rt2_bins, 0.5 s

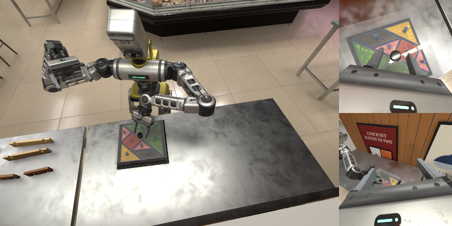R 342 -193 1307, 72 64 -26, 69 -69 20, 110. L 382 34 979, 55 -21 -81, -36 -93 0, 62. Base. Camera 800 246 1782, -58 -6 -81, -9 100 -1

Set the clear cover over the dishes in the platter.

0 128 128 128 128 128 128 0 128 171 185 128 128 128 0 128 128 128
